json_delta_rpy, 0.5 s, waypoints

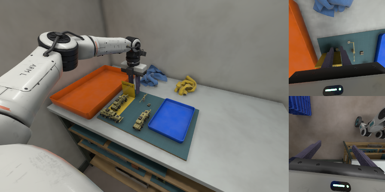R 171 -603 244, 0 0 -100, 0 100 0, 128. L 595 407 45, 0 0 -100, 10 -100 0, 26. Base. Head 33 39. Camera 142 47 466, 65 43 -63, 55 -84 0

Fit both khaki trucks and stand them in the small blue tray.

{"right": {"position": {"x": 0.1, "y": 0.1, "z": 0.1}}, "left": {"position": {"x": -2.5, "y": 0.7, "z": -22.3}, "rotation": {"roll": 0.0, "pitch": 0.0, "yaw": -0.5}}, "base": {"forward": 0.2, "left": 0.1, "turn_left": 0.0}}
